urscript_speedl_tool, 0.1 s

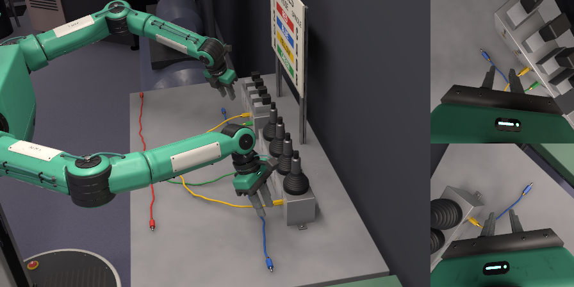R 54 926 1058, 28 94 -18, -54 0 -84, 31. L -30 925 1681, 21 94 26, 76 1 -65, 32. Base. Camera 1035, -5 56 83, 100 8 0

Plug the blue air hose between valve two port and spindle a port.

speedl(in_tool([0.041, 0.059, 0.021, -0.25, -0.05, 0.65]), a=5) # right
rq_move(182) # right
speedl(in_tool([0.022, -0.044, 0.018, 0.27, 0.01, -0.64]), a=5) # left
rq_move(182) # left
set_base([0.000, 0.000, 0.00])
